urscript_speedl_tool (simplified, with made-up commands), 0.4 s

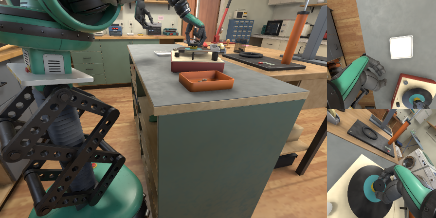R 159 91 889, 0 100 0, 100 0 -9, 31, tips 15 22 124, 24 70 125, 6 68 125, -10 43 56, -22 42 51. L -77 7 1097, 60 57 -56, 42 -82 -39, 14, tips 15 -32 125, 24 -61 125, 6 -61 125, -10 -40 66, -21 -39 60. Base. Camera 1057, 1 47 88, 100 -1 0

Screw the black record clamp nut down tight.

right: speedl(in_tool([0.000, 0.000, -0.001, 0.00, 0.00, 0.24]), a=5)
right: rq_move(212)
right: set_thumb([0.000, 0.000, 0.000])
right: set_index([0.000, 0.000, 0.000])
right: set_middle([0.000, 0.000, 0.000])
right: set_ring([0.000, 0.000, 0.000])
right: set_little([0.000, 0.000, 0.000])
left: speedl(in_tool([0.000, 0.000, 0.000, 0.00, 0.00, 0.00]), a=5)
left: rq_move(217)
left: set_thumb([0.000, 0.000, 0.000])
left: set_index([0.000, 0.000, 0.000])
left: set_middle([0.000, 0.000, 0.000])
left: set_ring([0.000, 0.000, 0.000])
left: set_little([0.000, 0.000, 0.000])
set_base([0.000, 0.000, 0.000])
